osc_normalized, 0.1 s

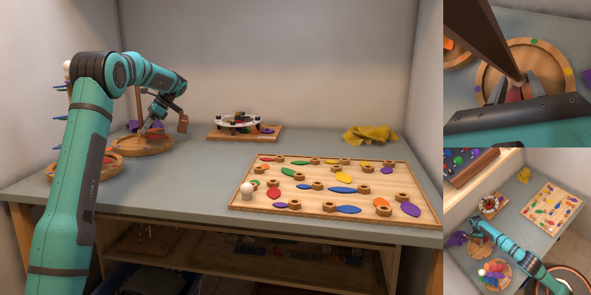R 864 121 78, -30 57 -77, 88 47 0, 42. Base. Camera -456 -512 456, 93 22 -31, 21 -98 -4

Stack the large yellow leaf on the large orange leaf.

[0.026, -0.045, 0.054, 0.000, 0.000, 0.000, 0.24, 0.000, 0.000, 0.000]
